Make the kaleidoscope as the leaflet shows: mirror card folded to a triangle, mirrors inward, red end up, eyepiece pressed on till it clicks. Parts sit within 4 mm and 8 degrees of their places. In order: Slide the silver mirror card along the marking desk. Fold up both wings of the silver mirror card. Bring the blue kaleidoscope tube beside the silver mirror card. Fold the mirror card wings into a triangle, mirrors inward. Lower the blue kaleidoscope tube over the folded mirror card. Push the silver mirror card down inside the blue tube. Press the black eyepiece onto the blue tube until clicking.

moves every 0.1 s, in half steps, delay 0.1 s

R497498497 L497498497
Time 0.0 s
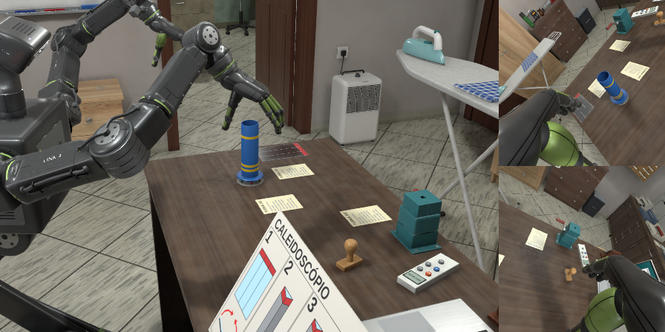C526 R503611534499600499600501498096t515488623i521606624m504606625r487607622l472604602e441600479 L444606649499600499400499502096t515512623i521394624m504394625r487393622l472396602e359596672

Rm500498500
Ri498500500m500481499r500489501l500498501
Ri496500500m500456485r500458494l502476507
Ri495500500m502446462r502437467l506446496
Rm502461457r503451448l507440468
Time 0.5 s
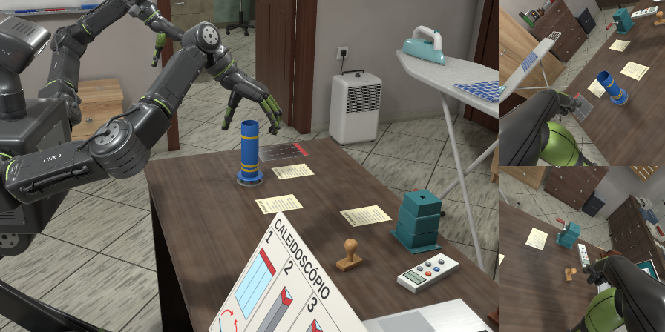C526 R503611534499600499600501498091t515488623i519605624m504582622r487588622l472596606e441600479 L444606649499600499400499502096t515512623i521394624m504394625r487393622l472396602e359596672

Ri498500500m502484471l505464455
Rl501491466
Rm500499494l500501485
Rm500500495r500501495
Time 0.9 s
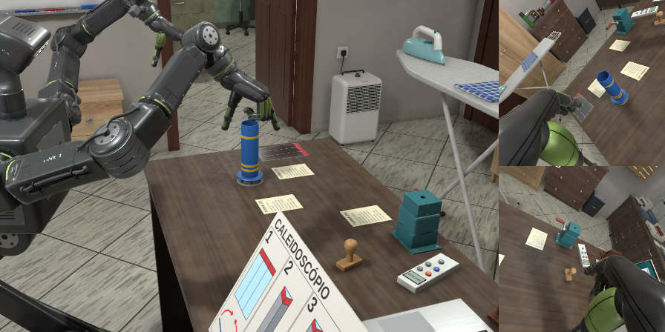C526 R503611534499600499600501498072t515488623i515605624m506543579r490539571l479538565e441600479 L444606649499600499400499502096t515512623i521394624m504394625r487393622l472396602e359596672

Rl500500497 B499503498
B495511494
B491521488
L495498506 B487532482
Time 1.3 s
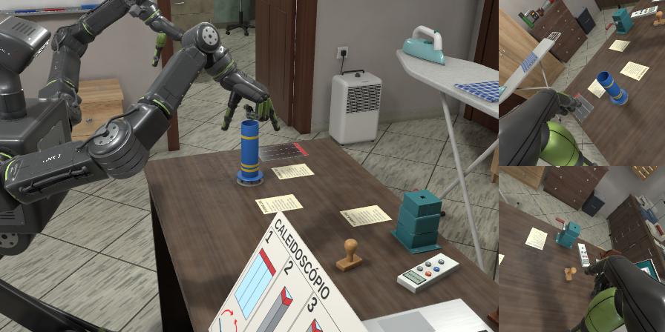C526 R502611534499600500600501497072t515488623i515606624m506543574r490540566l478539560e440600480 L444606650499600500400499503096t515512623i521394624m504394625r487393622l472396602e359596674

B484541477
B481547473
R500498503 B479552470
B478555468
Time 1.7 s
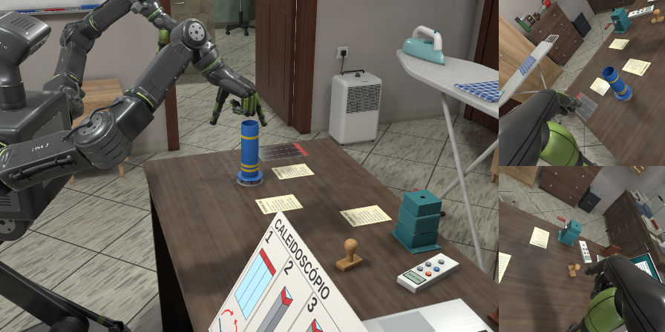C526 R494611542499600499600501491072t515488623i515606624m506543574r490540566l478539559e429600492 L444606662499600500400499510096t515512623i521394624m504394625r487393622l472396602e361596690

B478555468
B479553470
B481550472
B483543475
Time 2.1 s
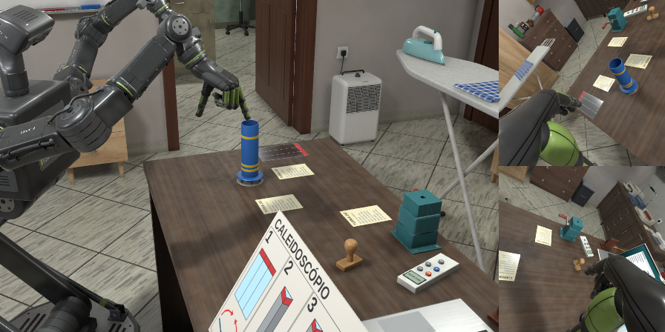C526 R485611554499600499598501481072t515488623i515606624m506543574r490540566l478539559e415600510 L447606678499600499402499519096t515512623i521394624m504394625r487393622l472396602e367596714

B486535480
B490525486
B494515491
hold
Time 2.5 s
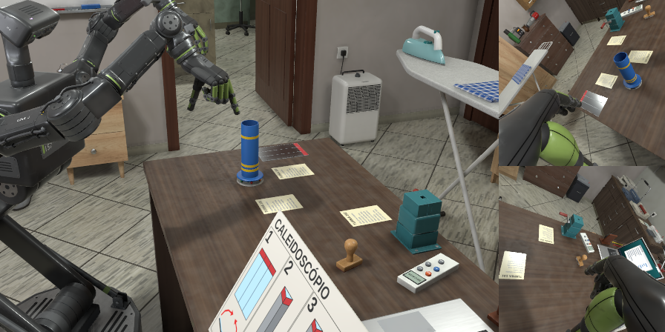C526 R479611562499600499597501475072t515488623i515606624m506543574r490540566l478539559e406600522 L449606688499600499403499525096t515512623i521394624m504394625r487393622l472396602e372596729

hold
hold
hold
hold
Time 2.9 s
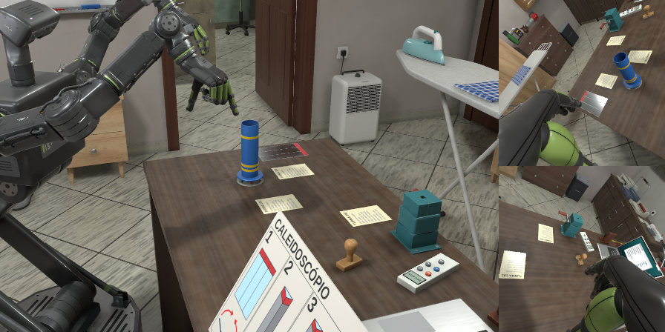C526 R479611561499600500597501474072t515488623i515606624m506543574r490540566l478539559e406600523 L449606687499600500403499526096t515512623i521394624m504394625r487393622l472396602e372596730

hold
hold
hold
hold
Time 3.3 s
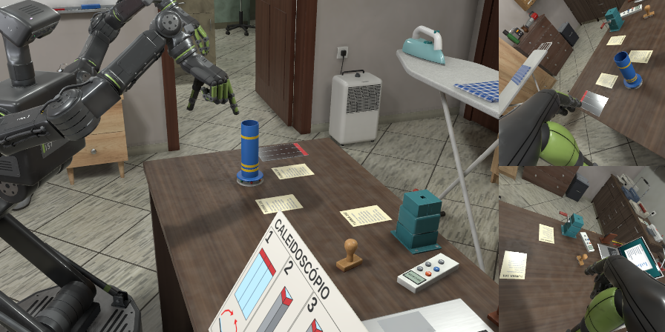C526 R479611562499600499597501474072t515488623i515606624m506543574r490540566l478539559e406600524 L450606688499600499403499526096t515512623i521394624m504394625r487393622l472396602e372596730

hold
R486504502509502508500t500508502i500493502e498498496 L502504501498498499500t500492501i500507501m500508500r500508500l500506503
R472510506519506518500t500512502i500489502e493490492 L507510503497496497500t500489501i500512501m500512500r500512500l500509505
R461518507530512529500t500512501i500487501e489486488 L515516504495494493500t500493501i500507501m500512500r500512500
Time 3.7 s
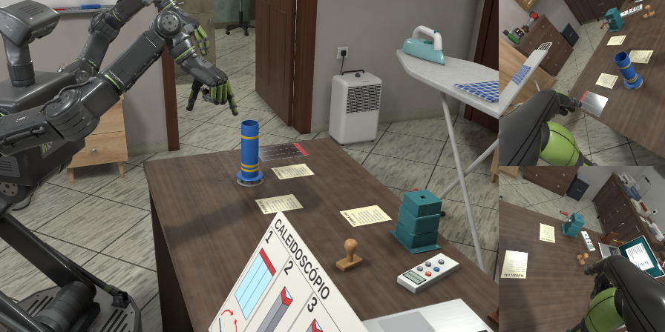C526 R478612562497600502596504474069t515490624i515604624m506543574r490540566l478539559e406600523 L450607688499600499403499525096t515510624i521397625m504396625r487395622l472397603e372597731

R451524510538514536500t500510500i500489500e493500484 L519522505493490492500t500495500i500504500m500505500r500505500l501505502
R446526510540516540500i500499500e492508478 L523524506493490492500i500501500m500499500r500502500
R444524512540518543500i500496500m500500499r500500499e490502477 L523524506495490493500t500492501i500504500m500499500r500501500
R446522510539518544500t500503500m500500501r500501500e490504474 L523526506495492493500t500499500i500499500m500501500
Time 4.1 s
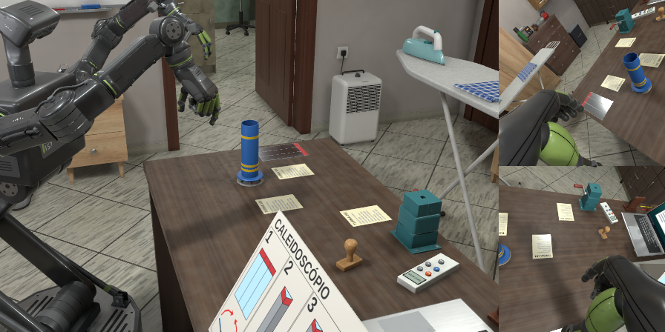C526 R467617566474592529589535469048t515504625i515590626m506543574r490540566l478539559e403599519 L455611690504600495402505519079t515500624i521406626m504406625r488406622l473406607e374603733

R446520510536518544500i500497500m500500501e493514474 L525526504495492493500t500495500i500502500m500504500
R447518511535516546500t500502500i500499500m500500501e500532477 L525528504495492493500t500500499i500501500m500501500
R448516510535514549500t500507500i500494500m500500498r500500498l501501499e503548480 L525530504497492495500t500495500i500504500m500501500
R451512510535514549500t500500499i500499500m500500499r500499500l501500500 L527530504498492496500t500503500i500500499l500501501
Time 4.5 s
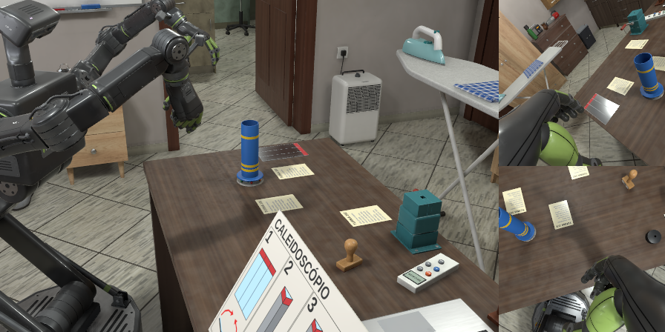C526 R455620570452568556566570473044t515507625i515587626m506543575r490541566l478539559e402603513 L461618691509599491401510512073t515495625i521408626m504408625r488407622l473406607e376610734

R453508508534514548500t500505500i500495500m500500499r500500499l500500499 L529532503498492496500i500499500
R454504506532512549500t500497500i500503500m500500501r500500501l500500501 L530532501498494496500l500500501
R455502505533510552500 L530532501498494496500t500502500l500499500
R459498503531508551500 L532534502498494499500
